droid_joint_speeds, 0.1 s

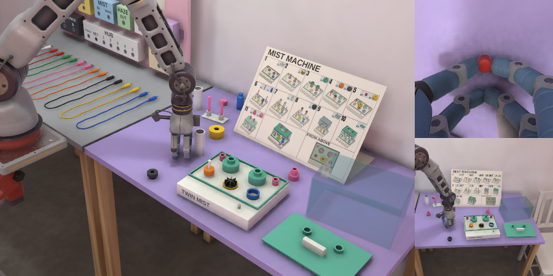R joints 45 39 115 0 26 -82, 646 -354 778, -1 0 -100, 79 61 0, 11, tips 19 -12 146, 18 15 146, -18 5 145, -18 -6 145. Torso joints 363. Base. Camera -265 -1258 1634, 64 56 -53, 67 -74 3

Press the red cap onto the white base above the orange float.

[0.01, -0.20, -0.01, 0.00, 0.21, -0.02, 1.00, 0.000, 0.000, 0.000, 0.000, 0.000, 0.000, 0.000, 0.000, 0.000, 0.000, 0.000, 0.000, 0.000, 0.000, 0.000, 0.00]
